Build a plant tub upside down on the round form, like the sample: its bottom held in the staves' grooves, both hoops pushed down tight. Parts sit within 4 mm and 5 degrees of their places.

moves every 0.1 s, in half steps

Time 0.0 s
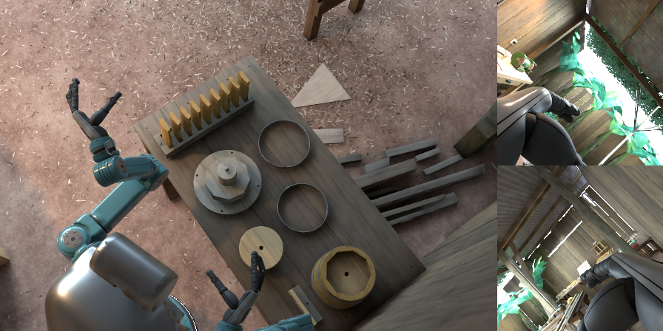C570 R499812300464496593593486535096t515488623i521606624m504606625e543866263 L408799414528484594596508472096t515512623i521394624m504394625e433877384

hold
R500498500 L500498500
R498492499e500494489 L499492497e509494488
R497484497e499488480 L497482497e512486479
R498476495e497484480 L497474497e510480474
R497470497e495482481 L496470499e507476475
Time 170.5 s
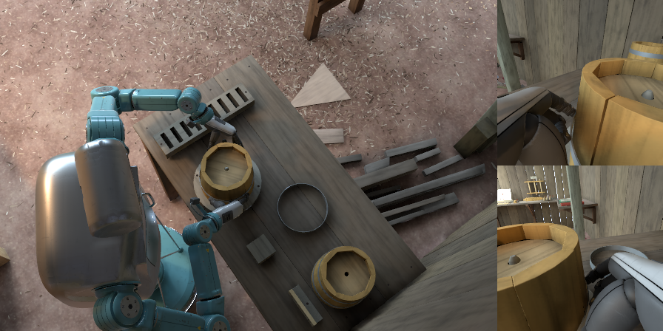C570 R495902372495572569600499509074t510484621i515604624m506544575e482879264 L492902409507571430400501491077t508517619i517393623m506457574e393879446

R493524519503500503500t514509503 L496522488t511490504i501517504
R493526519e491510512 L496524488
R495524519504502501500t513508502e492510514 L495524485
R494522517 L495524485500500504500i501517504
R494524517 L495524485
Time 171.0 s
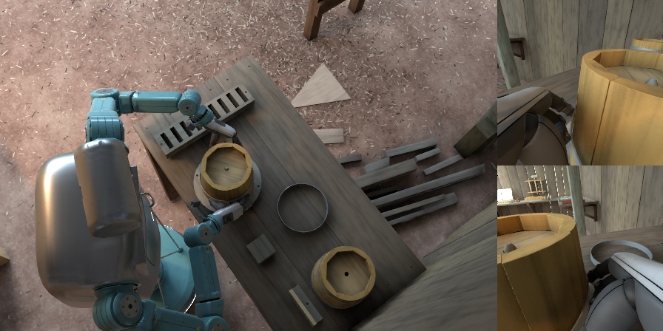C570 R495906372493571570600500509076t512484621i516606624m506544575e481879263 L492907409507572431400501491076t510516620i516394623m506457574e393880445

R493520519 L496518488t509490504i501516504
R493512519t510507502 Lt507490504
Rt510506501 L496508488t508489504
Lt507489504
Lt503489503i503513503
Rt509507502 Lt507489503
Lt507490503
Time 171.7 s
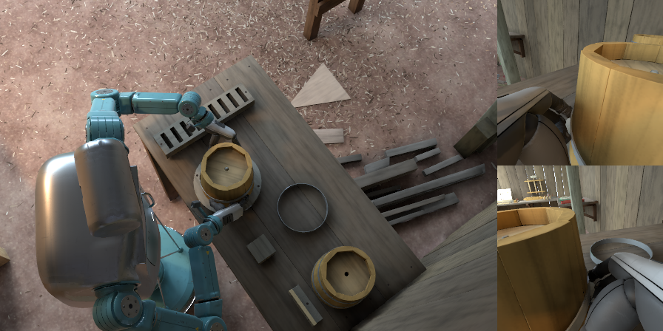C570 R495909372494571570600500509075t513485621i516606624m506544575e480880263 L492908409507572431400501491074t512516620i515397624m506457574e392880445

hold
Rt509507502
Rt509508502 Lt503490503
Ri501484504 Lt507491503
R494506517 Lt506491503
Lt507491504
hold
Lt505490504
Rt508507502 Lt507490503i503513503
Lt506490503
Lt502490503
Lt507490503
Rt509508502 Lt505490503
L498506489t507491503
Lt503490503i504513503
hold
Lt506490504
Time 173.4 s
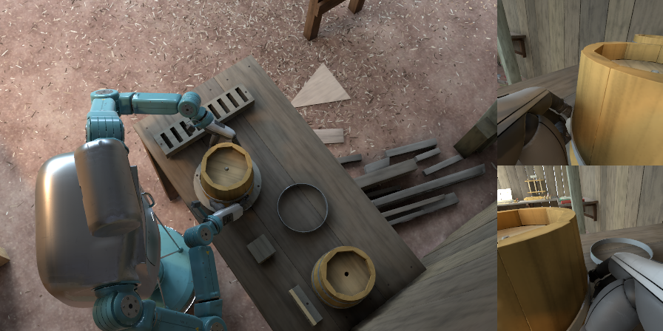C570 R495909372494571571600500509074t512485621i515606623m506544575e480880263 L492908409507572431401501490075t512517620i516398624m506457574e392880445

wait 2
Lt506491503
Lt507491503
hold
Lt503490503
Lt506490503
Rt508508503 Lt505490503i503512503
Lt507491503
hold
Rt509510503 Lt503490503
Lt502491503i502513503
Lt505491503
Lt507491503
Rt509509502 Li503513503
Lt507491503
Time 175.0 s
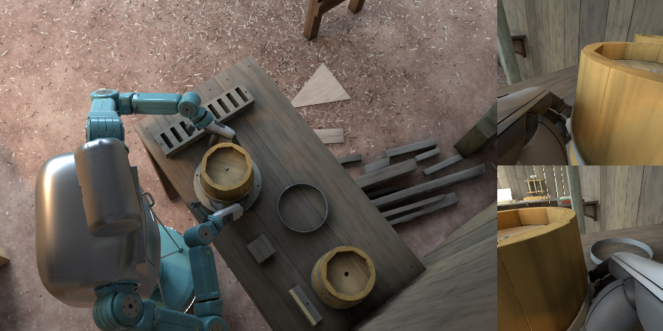C570 R495909372494571570600500509074t512486621i515606623m506544575e480880263 L492908409507572431400501490075t512517619i515397624m506457574e392880445

Rt509508502 Lt505491503
Lt507491503
Lt506491503
Lt502491503
Rt509507502 Lt507491503
Lt506491503
Lt507491503
hold
Lt505491503
Lt507491503
Lt506491503
Lt502491503
Lt507491503
Lt506491503
Lt507491503
hold
Lt504491503
Lt506491503
hold
Lt503491503
Lt507491503
Lt506491503i504513503
Lt507491503
hold
Lt505491503
Lt507491503i503513503
Lt506491503
Lt502491503
Lt505491503
Lt507491503
hold
Lt505491503
Lt506491503
hold
Ri503484504 Lt502491503i502513503
Lt505491503
Lt507491503
Ri502484504
Lt505491503
hold
Lt506491503
Lt503491503
hold
Lt506491503
